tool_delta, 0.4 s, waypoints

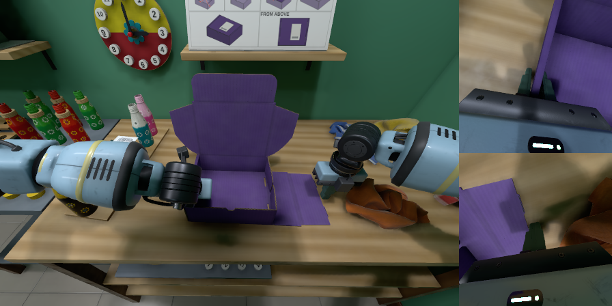R 291 458 308, 1 100 0, 100 -1 -4, 0. L -109 446 312, -9 85 51, 100 10 1, 17. Base. Head 0 43. Camera 1250, 0 68 73, 100 0 0

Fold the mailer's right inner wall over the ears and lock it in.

R502488481503500500500 L496502513502504500497 B500500500 E499500
